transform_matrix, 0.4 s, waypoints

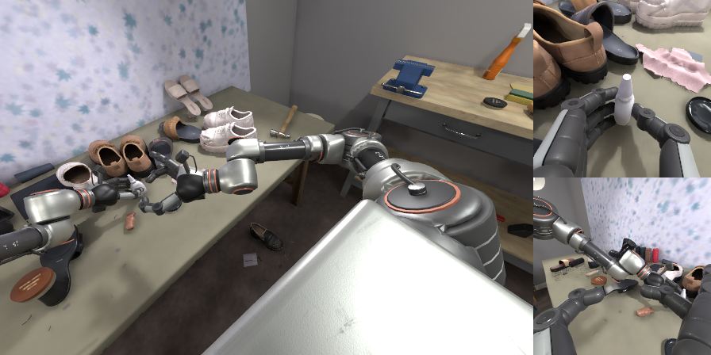R 531 -31 227, 53 85 -2, 85 -53 1, 44, tips 0 -32 129, 23 102 129, 0 30 130, -23 103 129. L 776 0 36, 34 -73 -59, -91 -42 0, 16, tips 0 19 144, 23 -12 146, 0 -14 146, -23 -14 146. Base. Camera 109 -52 598, 51 -45 -73, -66 -76 0
right matrix: 0.003 0.848 0.529 0.531 0.020 -0.529 0.848 -0.031 1.000 0.008 -0.019 0.227; gripper: 0.044; thumb: 0.000 -0.032 0.129; index: 0.023 0.102 0.129; middle: 0.000 0.030 0.130; ring: -0.023 0.103 0.129
left matrix: 0.248 -0.906 0.344 0.776 -0.534 -0.424 -0.732 0.000 0.809 -0.002 -0.588 0.036; gripper: 0.016; thumb: 0.000 0.019 0.144; index: 0.023 -0.012 0.146; middle: 0.000 -0.014 0.146; ring: -0.023 -0.014 0.146
base: 0.000 0.000 0.000

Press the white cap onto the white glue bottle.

right matrix: 0.004 0.849 0.529 0.532 0.020 -0.529 0.848 -0.031 1.000 0.007 -0.019 0.227; thumb: 0.000 -0.031 0.129; index: 0.023 0.103 0.128; ring: -0.023 0.103 0.128
left matrix: 0.250 -0.906 0.342 0.777 -0.535 -0.424 -0.731 0.000 0.807 0.000 -0.591 0.035; gripper: 0.001; thumb: 0.000 -0.004 0.134; index: 0.023 0.000 0.141; middle: 0.000 0.002 0.140; ring: -0.023 0.000 0.140
